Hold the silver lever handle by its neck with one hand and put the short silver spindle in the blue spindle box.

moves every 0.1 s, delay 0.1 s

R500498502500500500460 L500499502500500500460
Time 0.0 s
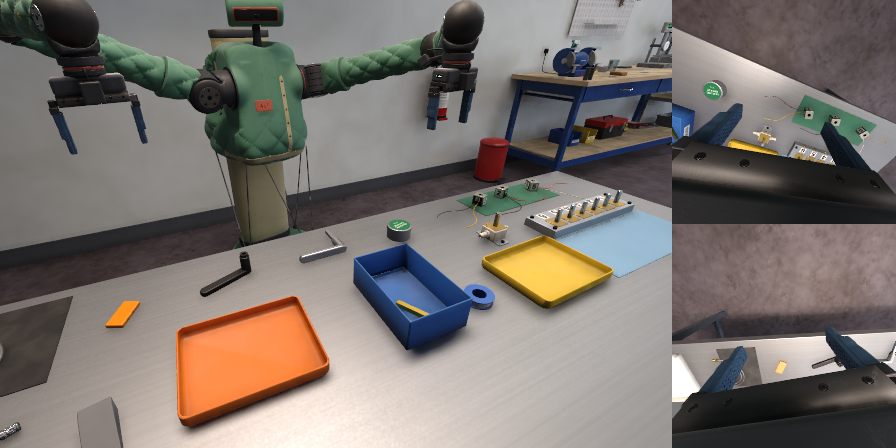C529 R386549415500600500582500557110e289487498 L569551463500600500582500557110e589511588

R501502503498501499460 L499499500500500500460
R502509504494502496460 L496500498500500500460
R503517505489503494460 L490501495501501501460
R504524507486504492460 L485503492501501501462
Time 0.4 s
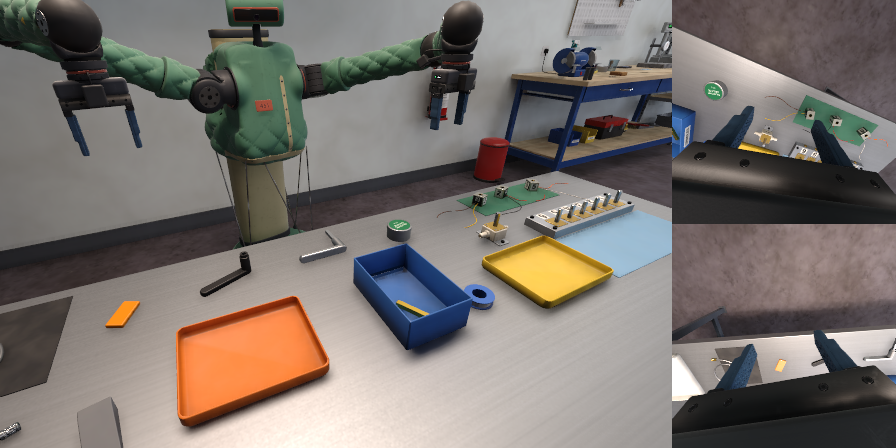C529 R387552416503600495583500555070e287490499 L567552462500600500582500557070e589511587

R506527508484504491472 L479505487502501501500
R506528509483504490500 L475508484502502501500
R505523508485504491500 L476508485502502501500
R504517507489503494500 L481506489501501501500
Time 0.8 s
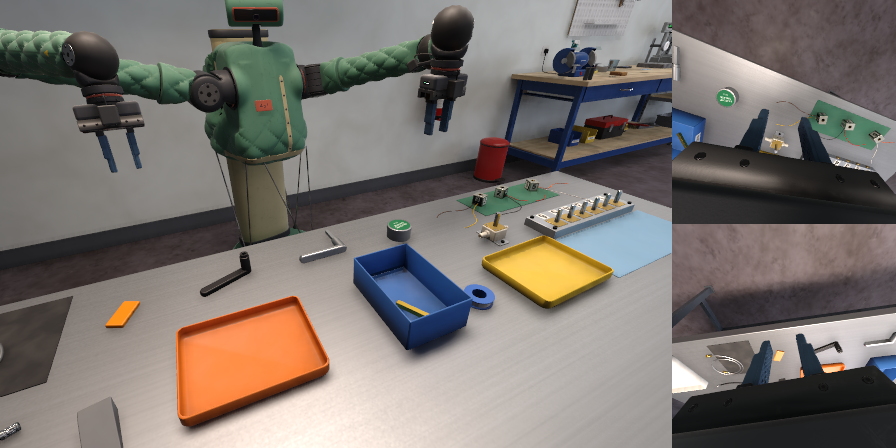C529 R389564418516595473586500550034e275508502 L559555456498600503584500555042e585513580

R503511506491502496500 L486503491501501501500
R502510507492502497500e493521503 L488503492501501501500
R503512506491502496500e495508505 L485504491501501501500
R508515506488503494500e496495507 L478505487501501501500
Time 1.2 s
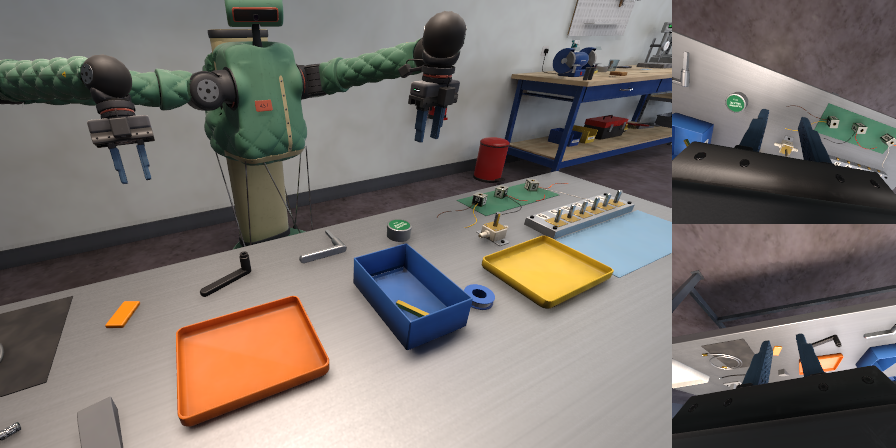C529 R391570420521589460588500547034e269526503 L553557451497600506584500554042e581514573

R514519508486504493500e496508503 L473507483502502502500
R523520510487503494500e500541490 L469510480503503502500
R528518509490502495500e507575477 L471510480
R527511506e514596473 L477507485502501501500
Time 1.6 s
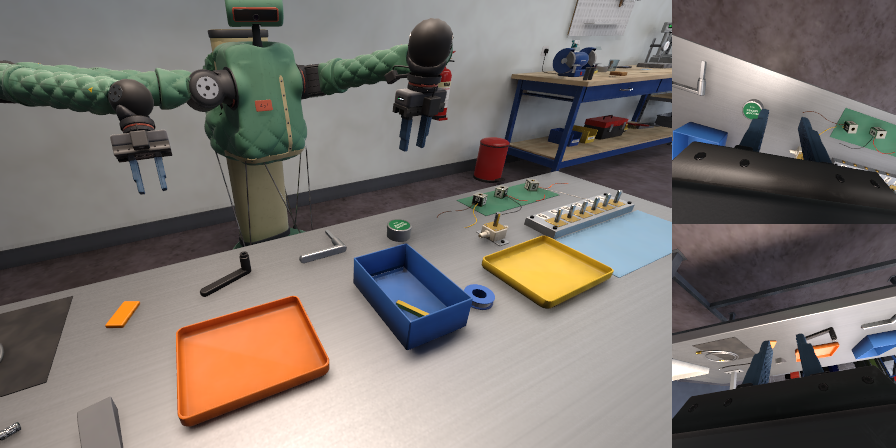C529 R398577423526579445590500543034e268526506 L542561444495599509586500551042e573516564

R524503505e521597473 L484503491
R522500505499500500500e526584475 L489501495501501501500
R523499506e528568477 L490502495
R524499505 L489503494
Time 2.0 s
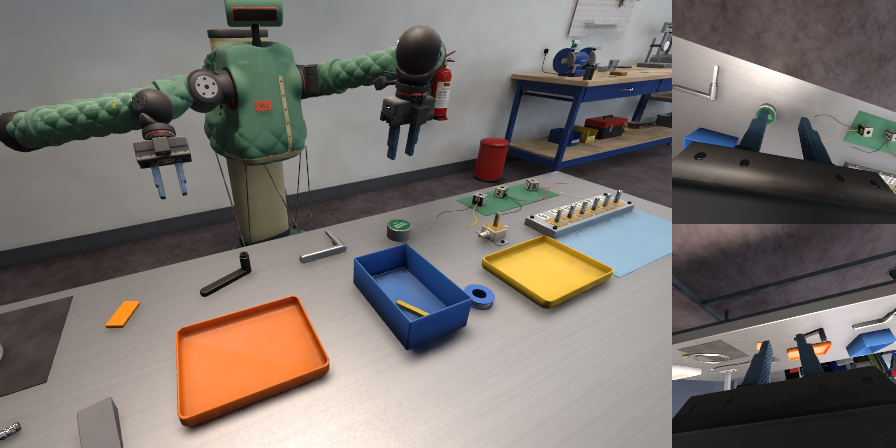C529 R408580424527577442590500543034e274558497 L535563439494599511587500550042e567518557

R531499505 L484504490501501501500
R541500505 L478507486502502501500
R550501506 L473510483503502501500
R555500506 L471511482502502501500
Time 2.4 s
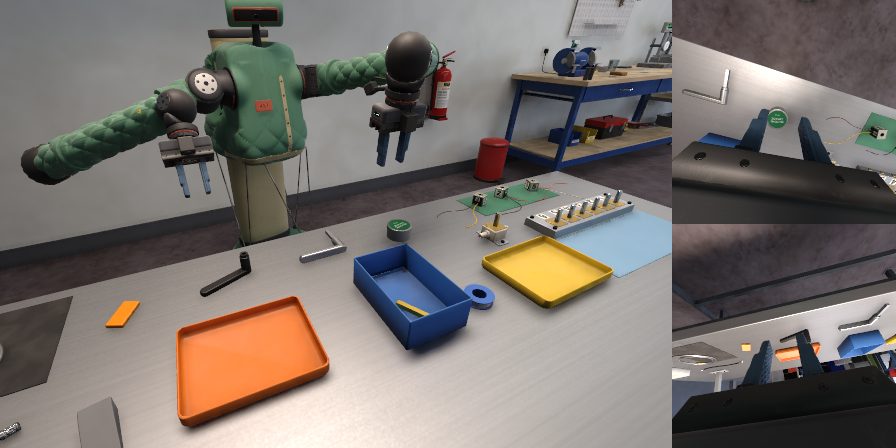C529 R422580427527577442590500543034e289580487 L528566433493599513587500549042e561519551

R557499507 L471511482502502502500
R559498508e565524469 L470512482502502502500
R559500508e562517473 L470514482503502501500
R557501506e561517478 L471516482503502501500
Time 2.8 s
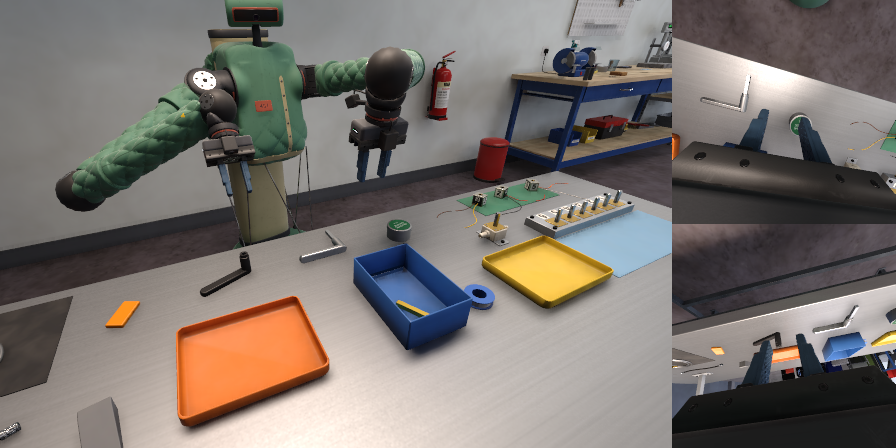C529 R445581430527577442590500543034e316595474 L516572424490598518589500546042e548523541

R557504504e561518482 L472517483502502501500
R558505503 L473520484502502501500
R558507501 L476523486502502501500
R555511498 L479525488502502501500
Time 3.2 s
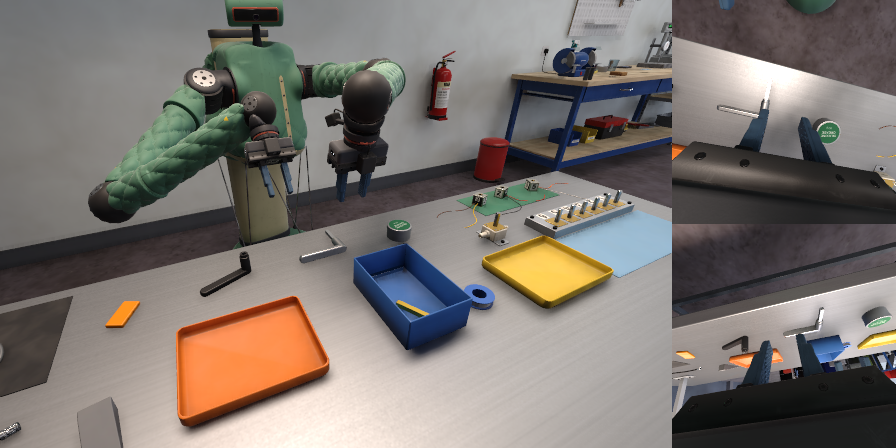C529 R469583431527577442590500543034e342600466 L505580416489597522590500544042e532529532

R551516494 L483524491
R545520489 L488523495
R532521487 L494518499
R519517488 L497513501
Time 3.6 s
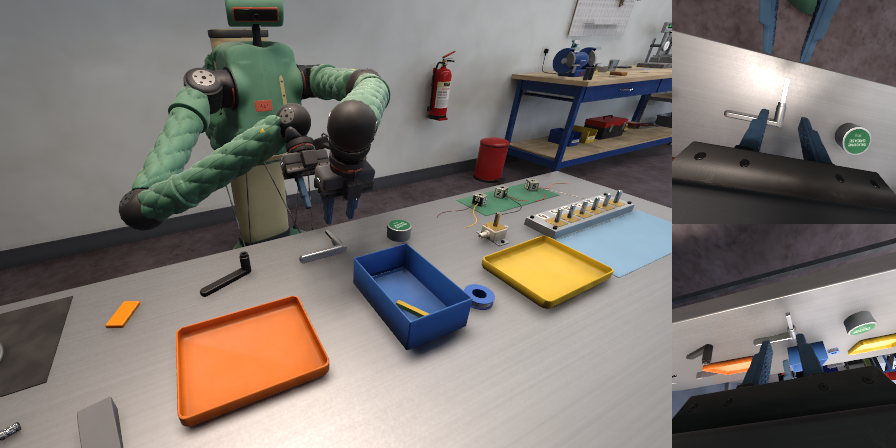C529 R489591428527577442590500543034e362605464 L499590412489596524591500542042e520535526

R507510492 L499507502
R502503497
hold
hold
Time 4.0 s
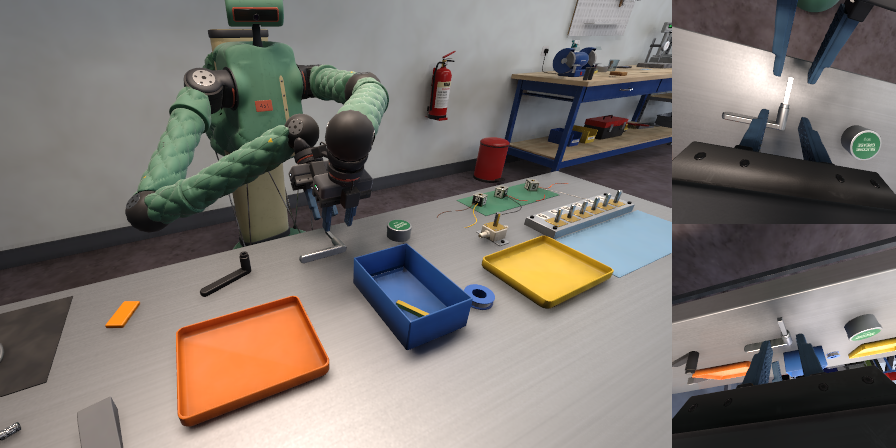C529 R492595425527577442590500543034e365607465 L499593411489597524591500542042e519537526

hold
R500499501
hold
R500497502
hold
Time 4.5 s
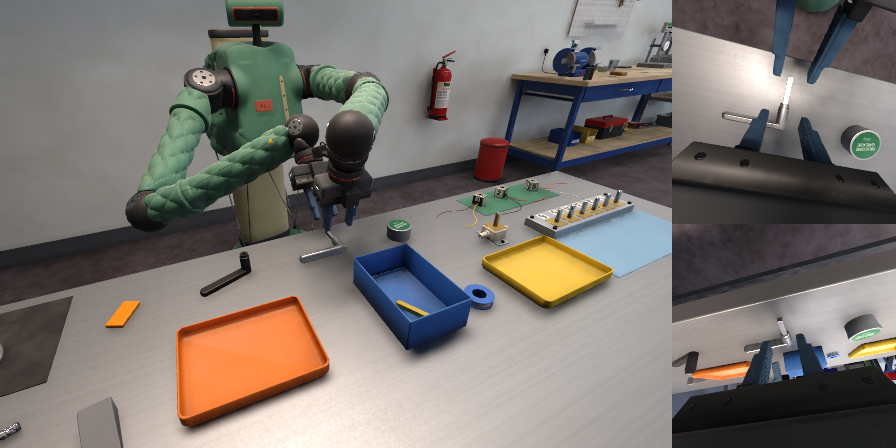C529 R492595425527577442590500543034e365607465 L499593411489597523591500542042e519537526

hold
hold
R501502499 L500503504
R502506496e500502501 L500508504
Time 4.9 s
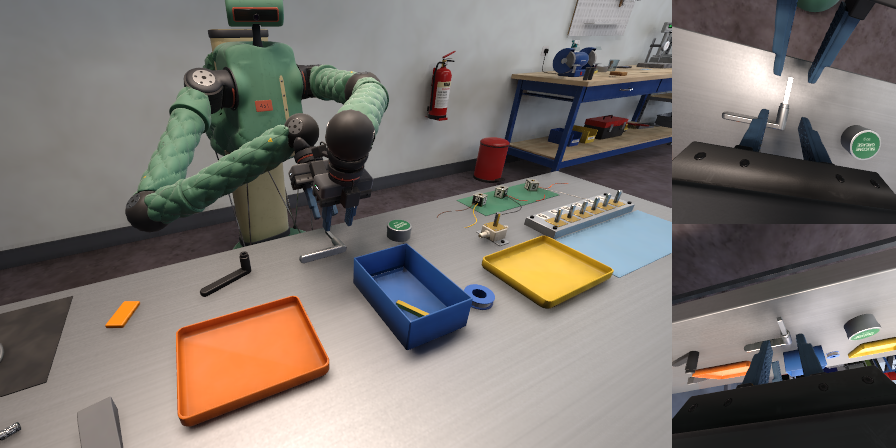C529 R492595425527577442590500543034e365607465 L499593411489597523591500542042e519537526

R504512491500501500500e501503501 L500516504
R505515488 L500520504
R506516488 L500521504
R505512491 L501516503
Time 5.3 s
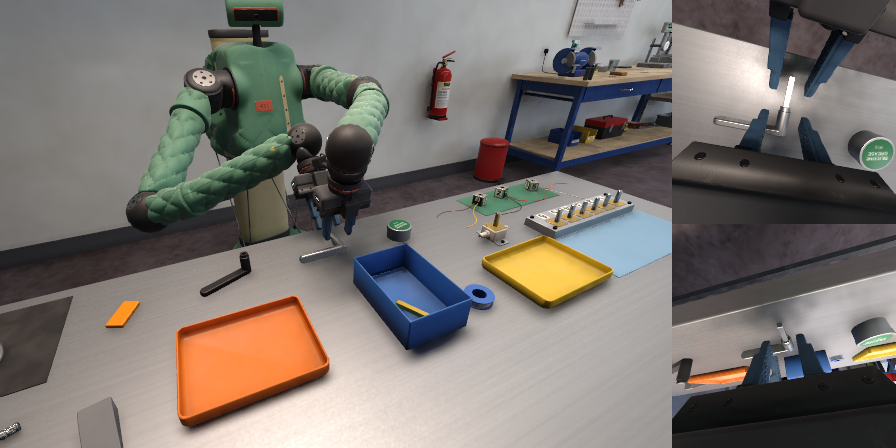C529 R494601421527577442591500542034e365608465 L499601412489597524591500542042e520541526

R503507494 L500510503
R502504496 L500507503
hold
hold
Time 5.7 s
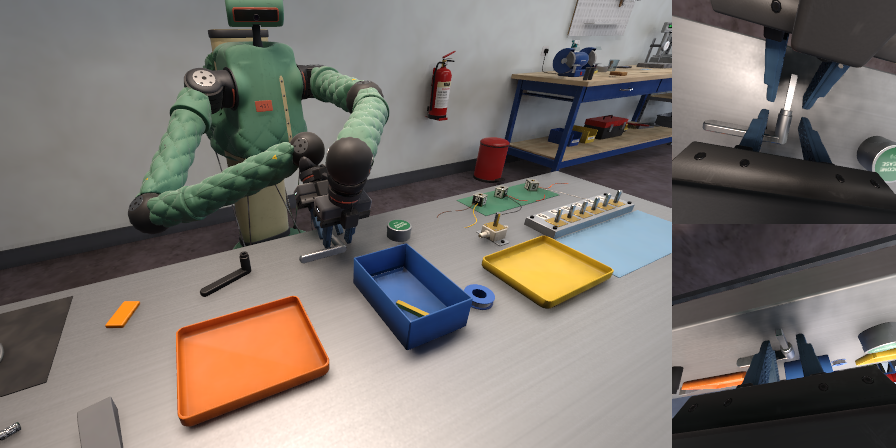C529 R496604418527577442591500542034e366609466 L499606412489597523591500542042e521544526

R500498501
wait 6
R500497501500500500466 L500499503500500500460
L500499503500500500460
L500498503500500500460
L500498503500500500478
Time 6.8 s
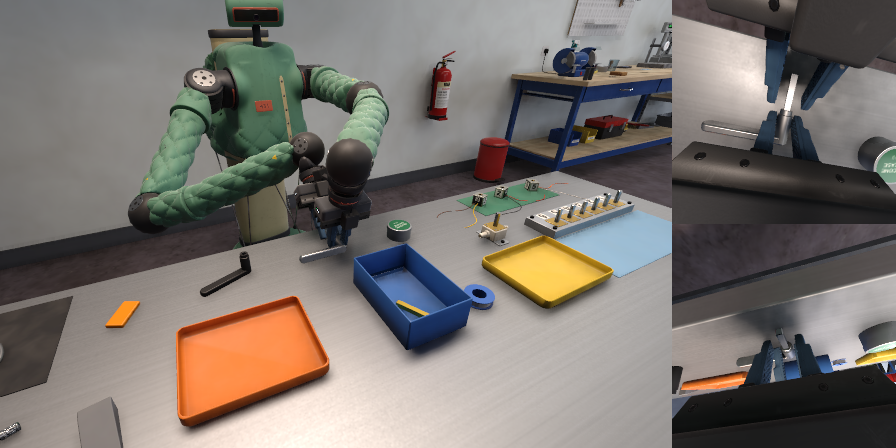C529 R496604418527577442591500542020e366609466 L499606412489597524591500542018e520544526

hold
hold
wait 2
R499498504
R498498507
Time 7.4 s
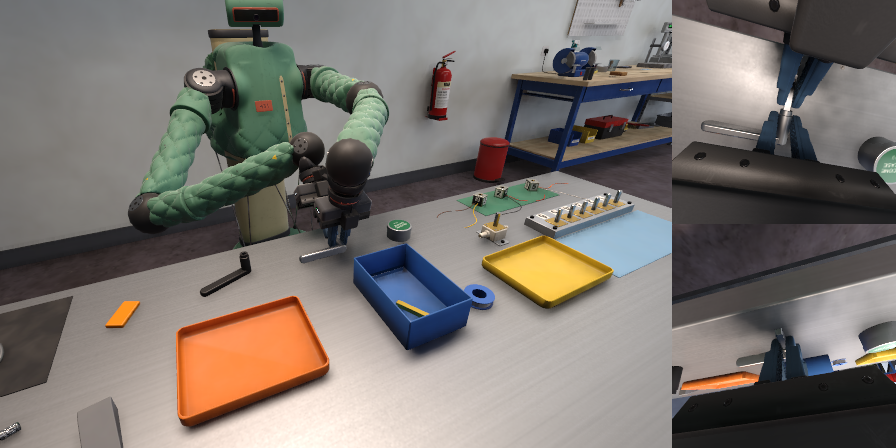C529 R495604418527577442591500542007e366609466 L499606412489597524591500542018e520544526

R497498511
R496498513
R495499514
R495499514
